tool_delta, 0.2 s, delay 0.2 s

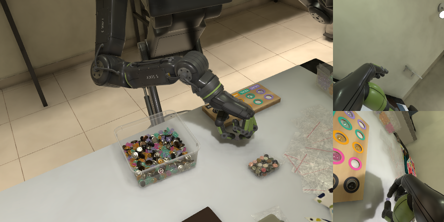R 130 584 589, 0 92 -39, 99 -4 -10, 1, tips 18 34 106, 19 57 108, 6 44 67, -10 42 60, -21 41 54. L 293 212 619, -79 11 -60, -57 22 79, 96, tips 15 12 123, 21 -106 124, 4 -106 125, -13 -107 122, -28 -104 102. Camera 602, -5 62 78, 100 9 0

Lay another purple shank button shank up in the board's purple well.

R499499491510542525499t500502499i500497498m500500501r500500501l500500500 L500500500500500500500
